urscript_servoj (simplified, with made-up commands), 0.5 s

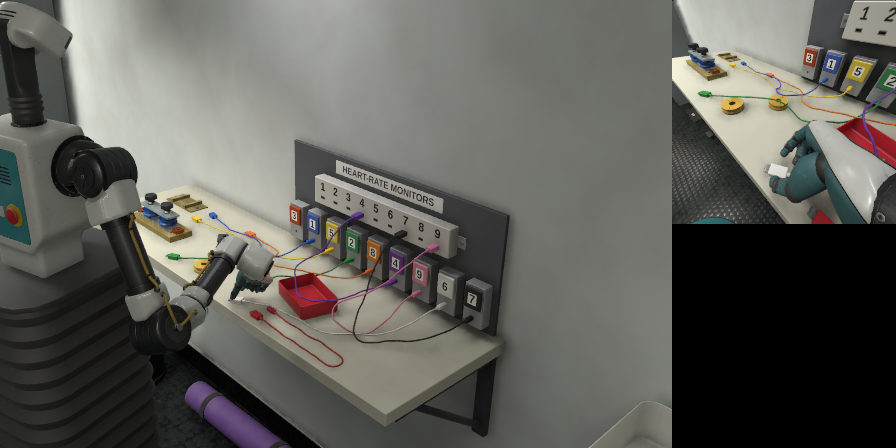R joints -11 24 117 50 -64 11, 386 -199 897, -7 53 -85, 99 14 0, 18, tips 15 23 125, 15 70 126, 6 43 74, -10 41 66, -22 39 60. Torso joints 444. Base. Camera -916 -1264 1829, 79 47 -41, 51 -86 1
servoj([-0.1836, 0.4224, 2.0389, 0.8756, -1.1104, 0.1919])
rq_move(206)
set_thumb([0.015, 0.023, 0.125])
set_index([0.015, 0.070, 0.126])
set_middle([0.006, 0.043, 0.074])
set_ring([-0.010, 0.041, 0.066])
set_little([-0.022, 0.039, 0.060])
set_torso([0.444])
set_base([0.000, 0.000, 0.0000])

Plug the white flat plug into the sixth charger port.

servoj([-0.1915, 0.3913, 1.9821, 0.8776, -1.0786, 0.1279])
set_ring([-0.010, 0.040, 0.065])
set_little([-0.021, 0.039, 0.060])
set_base([0.000, 0.000, 0.0001])
